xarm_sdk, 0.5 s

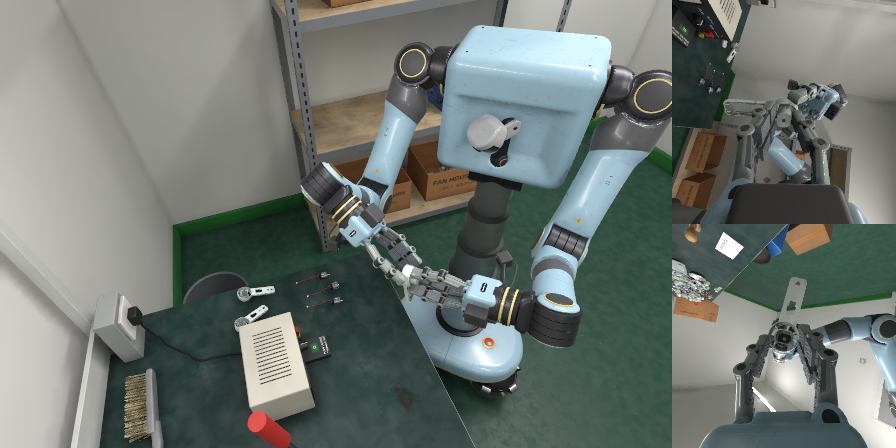R 515 -78 345, 18 83 -53, -97 6 -22, 38. L 518 -55 340, -5 -99 -14, 9 -14 99, 20. Camera 967 66 942, -60 -38 -70, -47 88 -8
right.set_servo_cartesian([514.9, -78.1, 345.4, -157.4, 55.0, -74.9])
right.set_gripper_position(311)
left.set_servo_cartesian([518.3, -54.9, 340.1, 97.9, 5.2, -2.0])
left.set_gripper_position(160)

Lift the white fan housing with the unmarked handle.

right.set_servo_cartesian([515.5, -78.0, 345.9, -156.6, 55.1, -74.3])
right.set_gripper_position(460)
left.set_servo_cartesian([518.3, -54.8, 340.0, 97.9, 5.3, -2.0])
left.set_gripper_position(80)
